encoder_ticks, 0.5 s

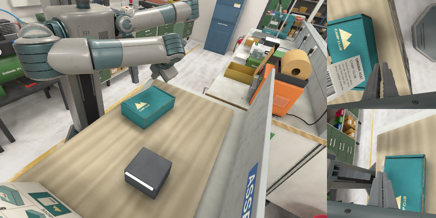R joints 103 25 -94 84 -37 87 -22, 534 -7 208, -52 42 -74, 82 -1 -58, 0. L joints 111 14 -92 133 -87 86 28, 413 -2 128, 26 -1 -97, -97 2 -26, 7. Torso joints 633. Base. Camera 930 -552 584, -39 66 -64, 80 59 12
3223,2328,981,3002,1629,3033,1796,0,3307,2202,1002,3566,1059,3022,2372,7,633,0,0,2048

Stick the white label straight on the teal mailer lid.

3204,2342,979,3013,1618,3019,1785,0,3307,2203,1002,3566,1059,3022,2372,8,633,0,0,2048
